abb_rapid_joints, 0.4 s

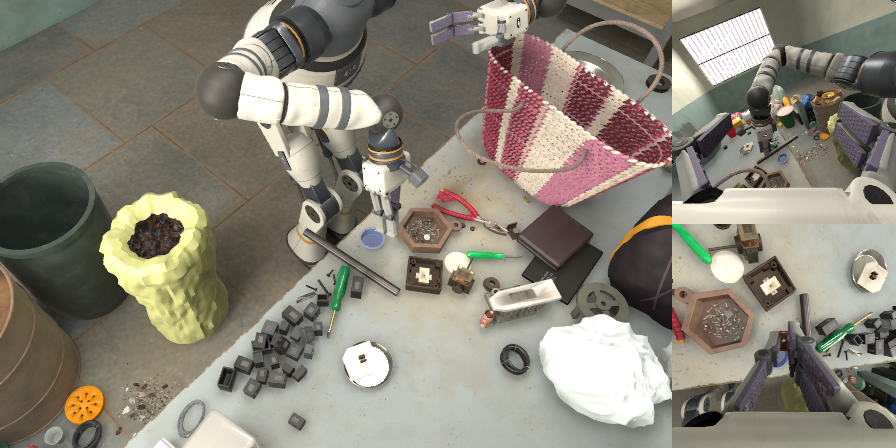R joints 162 50 43 120 -89 -71 -118, 439 -284 102, 33 -19 -92, -5 -98 19, 9. L joints 140 43 75 101 15 -54 71, 351 -25 338, -33 -94 -7, -87 33 -37, 120. Torso joints 379. Camera 756 -812 975, -37 43 -82, 75 66 1
T_ROB_R: MoveAbsJ [162.3,50.3,43.1,120.2,-89.5,-71.4,-118.4], vmax, fine, tool0;
T_ROB_R: g_MoveTo 9.1;
T_ROB_L: MoveAbsJ [139.5,42.9,74.5,101.0,15.1,-54.1,70.7], vmax, fine, tool0;
T_ROB_L: g_MoveTo 120.0;
Set_torso [378.5];

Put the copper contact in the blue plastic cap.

T_ROB_R: MoveAbsJ [155.0,51.5,50.6,127.7,-93.1,-83.6,-137.3], vmax, fine, tool0;
T_ROB_R: g_MoveTo 6.7;
T_ROB_L: MoveAbsJ [139.4,42.9,74.5,101.1,15.1,-54.0,70.6], vmax, fine, tool0;
